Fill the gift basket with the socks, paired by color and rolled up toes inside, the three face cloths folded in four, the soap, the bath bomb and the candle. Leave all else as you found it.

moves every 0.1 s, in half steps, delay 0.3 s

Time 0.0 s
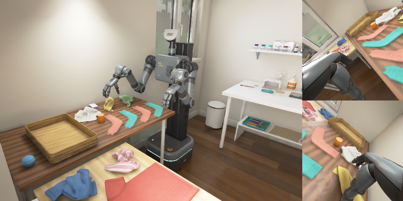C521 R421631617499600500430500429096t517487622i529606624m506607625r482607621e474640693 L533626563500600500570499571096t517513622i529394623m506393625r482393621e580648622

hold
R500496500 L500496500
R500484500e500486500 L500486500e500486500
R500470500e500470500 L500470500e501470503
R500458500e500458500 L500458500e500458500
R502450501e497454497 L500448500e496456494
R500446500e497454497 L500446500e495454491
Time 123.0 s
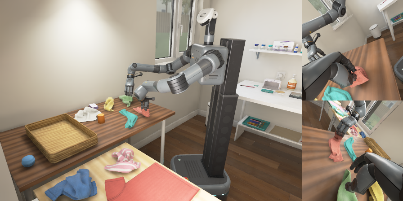C521 R457637641500600500484500401040t517518624i526576624m506575625r485575621e545588678 L492647576503598517484517403000t518457621i525441625m506442624r487446621e534569481

hold
hold
L501498503484500502500
L502496507468500505500
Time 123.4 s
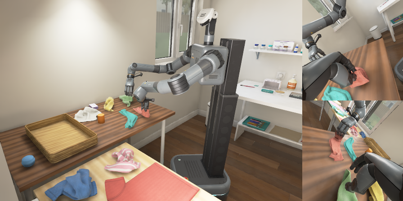C521 R457637642500600500484500401040t517518624i526576624m506575625r485575621e545588678 L492648576503598517484518403000t518457621i525441625m506442624r487446621e534569481

L503496510463500507500
L503498510463500507500
L503498508463498507500
L502500507463496507500
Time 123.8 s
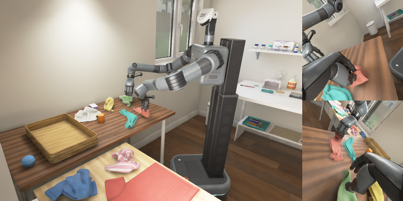C521 R457637641500600500484500401040t517518624i526576624m506575625r485575621e545588678 L492647576501600502484503401000t518458621i525441625m506443624r487446621e531564483

L501502509464496505500e468472554
L499502508464496505500e470476559
L499504508464496505500
L501504509464494505500
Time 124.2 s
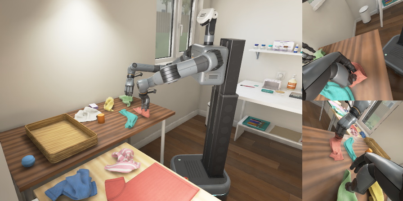C521 R457637642500600500484500401040t517518624i526576624m506575625r485575621e545588678 L492647577496597475486475404000t518458621i525441625m506443624r487446621e524558492

L503506508464494505500
L502506507464496505500
L502508507463496502500
L500508506465496501500
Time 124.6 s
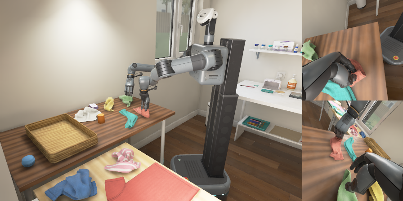C521 R457637642500600500484500401040t517518624i526576624m506575625r485575621e545588678 L492648577494584446491446416000t517458621i525442624m506443624r487446621e517554508

L500506504480498503500
L501502503493500502500
hold
Lm500504499
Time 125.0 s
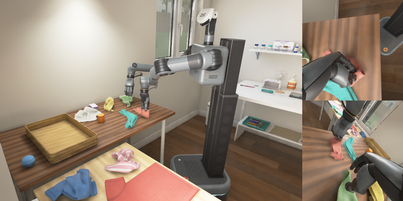C521 R457637642500600500484500401040t517518624i526576624m506575625r485575621e545588678 L492649578494569428495428431000t517458622i524442624m506443624r487446621e516555522

hold
Lr500501500
L499508502500498500500t502488495i499510496
L500514504499496502500
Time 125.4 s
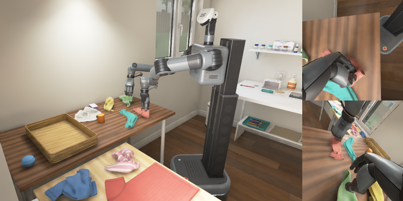C521 R457637642500600500484500401040t517518624i526576624m506575625r485575621e545588678 L492649578494569428494428431000t517458622i524442624m506443624r487446621e516555522

L500516506499494502500
L499516508500494500500
L500516506
L500512504500496500500
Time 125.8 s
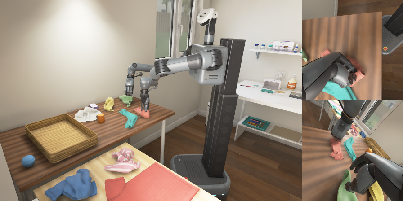C521 R457637642500600500484500401040t517518624i526576624m506575625r485575621e545588678 L492651579495569427496427431000t517458622i524442624m506443624r487447621e516556523

hold
hold
L500500500
hold
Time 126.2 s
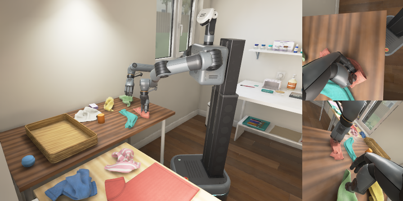C521 R457637642500600500484500401040t517518624i526576624m506575625r485575621e545588678 L492654580498569427499427431000t517458622i524442624m506443624r487447621e517559525

hold
L499500504515500500500i499509497
L499500508530500499500t501493498i500506498m500502499r500498500
L499500504537500498500t500504501i500499500m500497500r499493500e502500441
L500500500537500498500t500508502i500497500m500496500r499492500
L498498499537500499500t500514502i501492501m500491501r499490500
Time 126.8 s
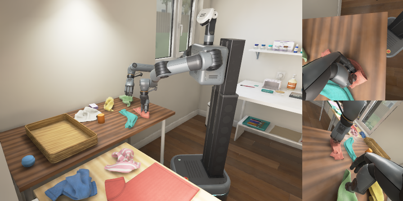C521 R457637642500600500484500401040t517518624i526576624m506575625r485575621e545588678 L492654581498574433499433426000t517458622i524442624m506443624r487447621e517559524

L498500499537500499500t500508501i500496500m500497500r500496500
L500498500537500499500t500508500i501494500m500494500r499494500
L501496498537500499500t500502500i500499500m500499500r500498500
L499494497537500498500t500505500i500495500m500495500r499494500
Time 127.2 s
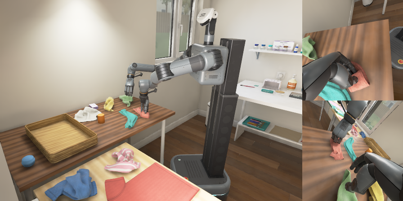C521 R457637642500600500484500401040t517518624i526576624m506575625r485575621e545588678 L491654582499590456498456410014t517468624i525437625m506437625r486438621e518559510

L501496498537500498500t500502500i500498500m500498500r500497500
L501496498537500499500t500505500i500495500m500495500r500495500e525514454
L501494498537500499500t500502500i500498500m500498500r500498500
L500492496537500499500t500504500i500496500m500496500r500496500
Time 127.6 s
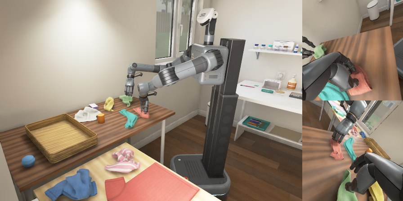C521 R457637642500600500484500401040t517518624i526576624m506575625r485575621e545588678 L491654583500598482497482402023t517473624i525433625m506433624r486433621e523563497

L500492496535500499500
L500496496522500500500r500498500
hold
hold
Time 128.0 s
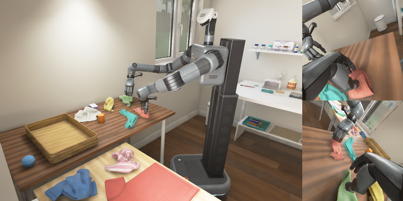C521 R457637642500600500484500401040t517518624i526576624m506575625r485575621e545588678 L492653584500600510498510400031t517477624i526429625m506429624r485429621e529567488

hold
hold
hold
hold
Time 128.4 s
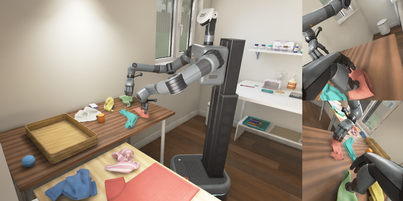C521 R457637642500600500484500401040t517518624i526576624m506575625r485575621e545588678 L492652583500599516498516401033t517478623i526428625m506428624r485428621e532569485

hold
hold
L501490498505502498500
L502480494512504498500t500501500i500499500m500499500r500499500
L500468483515508500500
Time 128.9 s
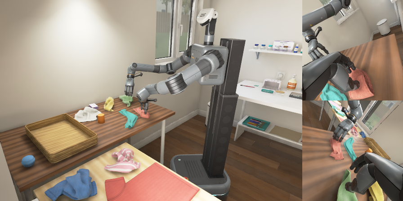C521 R457637642500600500484500401040t517518624i526576624m506575625r485575621e545588678 L492652583500599516498516401033t517478623i526428625m506428624r485428621e532569485

L501462470518512498500t500502500i500499500m500499500r500499500
L498468461516512498500m500499500
L497482454512510498500i500499500m500499500r500499500e522504476
L495490453509510499500
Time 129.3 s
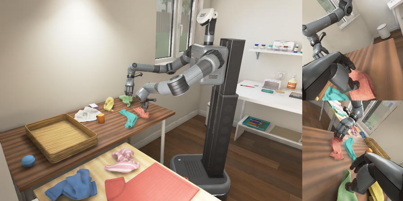C521 R457637642500600500484500401040t517518624i526576624m506575625r485575621e545588678 L492646580502597526492526404035t517479623i526427625m506427624r485427621e536571480

L495492453509508499500t500501500i500499500m500499500r500499500
L495496453507506498500
L496502451505502498500t500502500i500499500m500499500r500499500
L496506451503500497500t500501500
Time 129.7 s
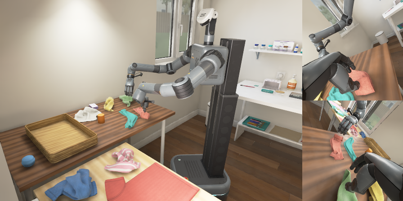C521 R457637642500600500484500401040t517518624i526576624m506575625r485575621e545588678 L491643572505594533486533407037t517480623i526426625m506426624r485426621e539572477

L494506455503500499500
L497502475
L499500491
Le496494500
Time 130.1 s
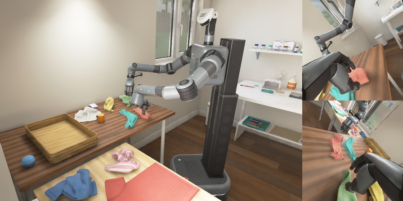C521 R457637642500600500484500401040t517518624i526576624m506575625r485575621e545588678 L490643562506593536485537408039t517481623i526425625m506425625r485425621e544574473

L500500500
hold
L501502503t500503500i500498500m500497500r500498500
L503510520503500499500
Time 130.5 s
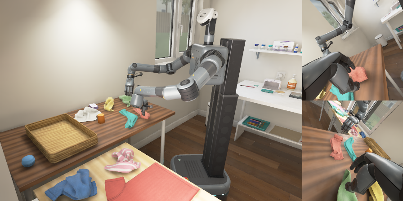C521 R457637642500600500484500401040t517518624i526576624m506575625r485575621e545588678 L490643559506593536485537408039t517481623i526425625m506425625r485425621e545573472

L505518543503502499500i500498500r500498500
L505524552502502501500t500503500i500497500m500497500r500497500
L504524549502502501500m500498500
L505522530504502500500t500503500i500497500m500498500r500497500
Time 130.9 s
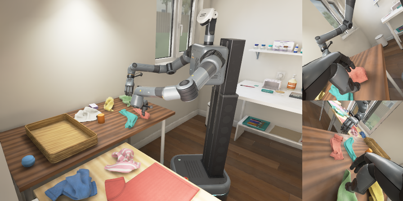C521 R457637641500600500484500401040t517518624i526576624m506575625r485575621e545588678 L490645562507592537485538409044t517483623i526424625m506423625r485423621e544574473

L504520512507500498500m500498500
L501522503509500499500i500498500r500498500e502516512
L500522504509500499500i500499500r500499500
L500520504503500499500
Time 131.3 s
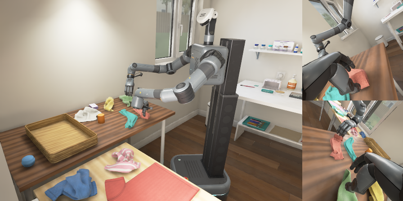C521 R457637642500600500484500401040t517518624i526576624m506575625r485575621e545588678 L491650571508592540484540410049t517486623i527421625m506420625r484420621e542579479

L500518504497500501500
L501510503
hold
hold
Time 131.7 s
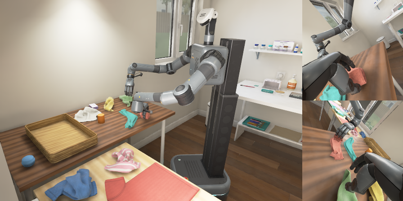C521 R457637642500600500484500401040t517518624i526576624m506575625r485575621e545588678 L491654572508590543484544412051t517487623i527420625m506419625r484419621e542583482

hold
L499502502t500497500i500503500m500503500r500503500
L500502504503500499500i500501500m500501500r501506500
L500502504505500498500t501491500i500505500m500502500
L501502503507500498500t500496500m500504500
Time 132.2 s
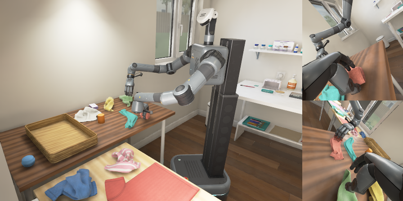C521 R457637642500600500484500401040t517518624i526576624m506575625r485575621e545588678 L492655572508590542484543411051t517487623i527420625m506419625r484419621e542583482

L501502503506500500500t500496500i500505500m500510500r500505500
L501502503506500500500t500495500i499507500m500512500r500505500
L499502502507500498500t500494500i500505500m500507500r500505500
L500502500510500497500t500492499i500505499m500500499r500505500
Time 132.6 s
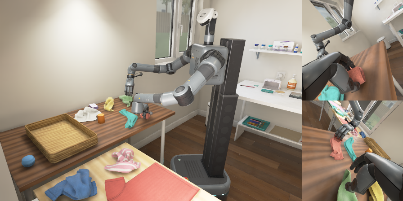C521 R457637642500600500484500401040t517518624i526576624m506575625r485575621e545588678 L492656573509589545484546413041t517481624i526424625m506422625r485425621e543585483

L500500500514500497500t501486497i499509498m500502499r501506500
L501502498516500498500t501482495i499511497m500504498
L501502498m500505499r500503500
L500500500503500499500i500505499m500504499r500503500
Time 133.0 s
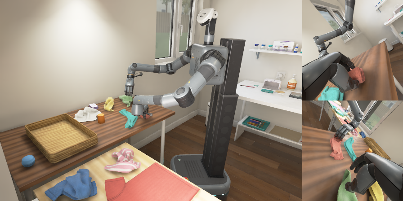C521 R457637642500600500484500401040t517518624i526576624m506575625r485575621e545588678 L492656573509586550485551415028t517475623i526430625m506431624r485431621e544587484

Lt501495499i500504500m500503500r500503500
Lt501495499m500503500r500503500
Lt501494499i500505499m500503500r500503500
Lt501493498i500506499m500503500r500503500
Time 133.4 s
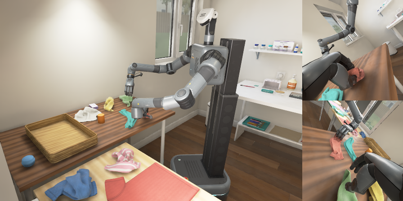C521 R457637642500600500484500401040t517518624i526576624m506575625r485575621e545588678 L492656573511582556485557419007t517461620i525439623m506436623r486436621e545590486

Lt501492497i499507498m500504499r500503500
Lt501491497
Li499507498m500504499r500502500
hold
L499498502497500501500
L500490504483500504500t501490497i499508498r500501500
L503482510470498505500m500504499
L503478514465496508500r500501500e472438472
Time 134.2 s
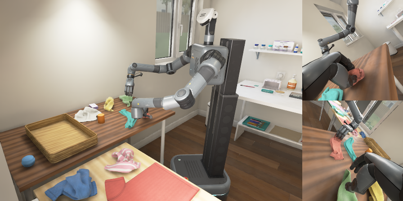C521 R457637642500600500484500401040t517518624i526576624m506575625r485575621e545588678 L492656574510582556485557419005t517461621i525440624m506439623r486442621e545589486

L502478516463492507500t501489496i499508497m500504499r500502500
L502480516464488505500t501488496i499508497m500504499
L504484517464486503500
L503486519464484503500
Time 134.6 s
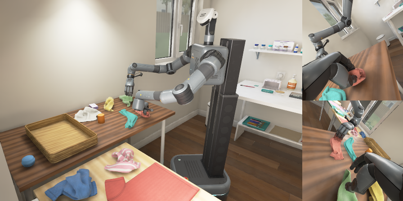C521 R457637642500600500484500401040t517518624i526576624m506575625r485575621e545588678 L492653575506593537485538409005t517462622i525441624m506440624r487443621e541582482

L503488519469482503500i499508498m500504499
L502492516476484501500
L501496513481486499500t502487495i499509497r500501500
L500496511483488500500t502486495m500505498
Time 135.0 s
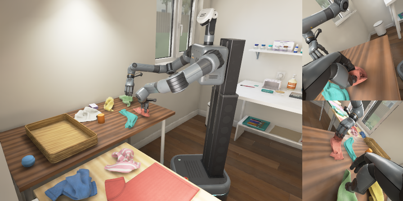C521 R457637642500600500484500401040t517518624i526576624m506575625r485575621e545588678 L492650578500599511495511401004t517462622i525441624m506441624r487445621e533566482

L498498510485488500500
L500498511486488499500r500501500
L500500511484488498500
L499500513484488498500
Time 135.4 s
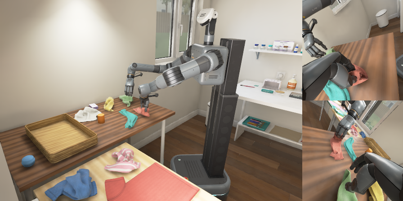C521 R457637642500600500484500401040t517518624i526576624m506575625r485575621e545588678 L492649580500600497505497400004t516462622i524442624m506441624r487445621e528560486

L497500512484486498500i499508498
L496500516480482496500t503487496e482494536
L495502517474476494500e476492551
L495504519472472493500m500504499r500501500
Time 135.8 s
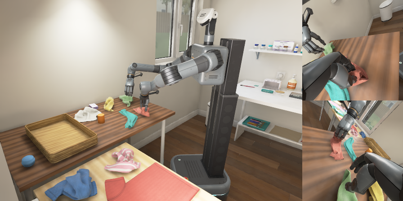C521 R457637642500600500484500401040t517518624i526576624m506575625r485575621e545588678 L492649582502599485514485402004t516462622i524443624m506441624r487446621e525559490

L493506519472472493500t502488496i499506498
L493506519475474492500t502490497i500505498m500503499
L496508516476478490500t502492498i500504499m500503499
L497506512480482490500t502494498i500503499m500502499
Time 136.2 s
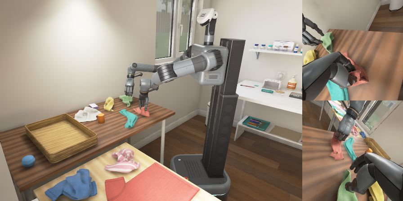C521 R457637642500600500484500401040t517518624i526576624m506575625r485575621e545588678 L491650585511594468530466411004t516463623i524443624m506442624r487446621e521559500

L496504509484486492500t502498500i500501500m500501500r500501500
L497504507486490492500i500501500
L497504507484490492500t501498500
L495508507481486488500
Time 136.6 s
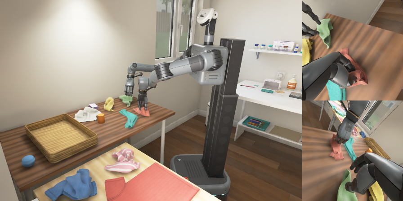C521 R457637642500600500484500401040t517518624i526576624m506575625r485575621e545588678 L490651588523587456540450423005t516464623i524443624m506442624r487447621e518559512

L493512508476482484500
L493512508471484480500r500501500
L496510509473488481500
L500504506485494490500t501498500
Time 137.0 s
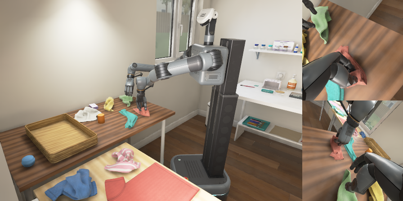C521 R457637642500600500484500401040t517518624i526576624m506575625r485575621e545588678 L490652589535578447543437435006t516465624i524443625m506442625r487447621e517561522

Li500501500
hold
L499500497
Lm500502500r500501500
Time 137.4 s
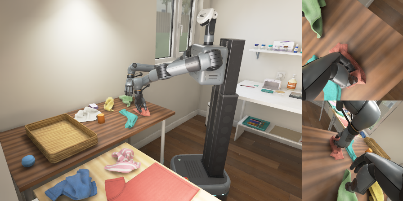C521 R457637642500600500484500401040t517518624i526576624m506575625r485575621e545588678 L489653590547564439539423449006t516465624i524443625m506442624r487448621e520565538

hold
L500500500505498504500m500501500r500499500
L500500500513498510500r500497500
L497500501521500517500t500503499i500496500m500496500r499489500
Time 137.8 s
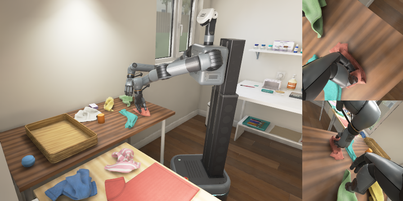C521 R457637642500600500484500401040t517518624i526576624m506575625r485575621e545588678 L489653590547565440539424449006t516465624i524442625m506443625r487449621e520565538

L493500506524500520500t500502499r500495500
L493500508526500521500t500503499i500495499m500496499r499492500e494486444
L493500508528500522500t500503500i500496500m500497500r500495500
L493498508530500523500t500504500i500496500m500496500r499493500
